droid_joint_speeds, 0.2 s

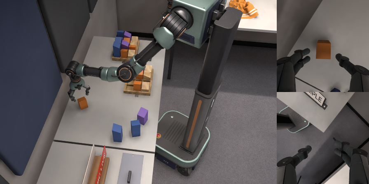R joints -6 29 114 30 -104 35, 382 -346 167, 0 0 -100, 92 -39 0, 59, tips 0 -39 145, 12 37 147, -12 38 147. L joints 25 33 56 30 -85 44, 504 525 110, 0 0 -100, -47 -88 0, 67, tips 0 43 145, 12 -42 147, -12 -42 147. Torso joints 930. Base. Camera -367 1161 1365, 36 -53 -77, -82 -57 0

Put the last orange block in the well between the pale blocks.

[0.01, 0.00, -0.01, 0.00, 0.00, 0.00, 0.53, 0.000, 0.000, 0.000, 0.000, 0.000, 0.000, 0.000, 0.000, 0.000, 0.02, -0.05, -0.12, -0.05, 0.09, -0.03, 0.51, 0.000, -0.024, 0.001, 0.000, 0.022, 0.000, 0.000, 0.022, 0.000, 0.000, 0.000, 0.000, 0.00]
